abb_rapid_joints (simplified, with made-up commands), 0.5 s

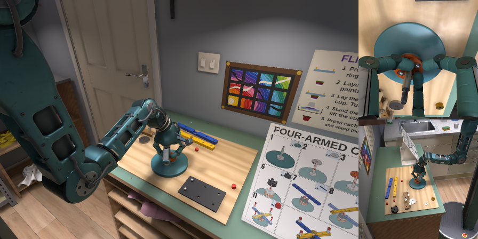R joints -26 -2 108 -23 -74 -144, 407 111 51, 0 0 -100, -98 18 0, 17, tips 0 -17 136, 14 8 136, -15 8 136. Torso joints 767. Base. Camera 115 -361 547, 51 70 -50, 80 -59 -1
MoveAbsJ [-25.8,-1.6,108.4,-23.3,-74.2,-144.1], v10, fine, tool0;
g_MoveTo 16.8;
Set_thumb [0.0,-17.0,135.8];
Set_index [14.1,8.1,136.3];
Set_middle [-14.7,8.5,135.8];
Set_torso [766.7];
Set_base [0.0,0.0,0.0];

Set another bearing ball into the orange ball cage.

MoveAbsJ [-23.5,-2.3,113.8,-23.0,-78.4,-145.7], v60, fine, tool0;
g_MoveTo 19.3;
Set_thumb [0.0,-18.0,136.7];
Set_index [15.0,9.1,136.3];
Set_middle [-15.8,9.1,136.1];
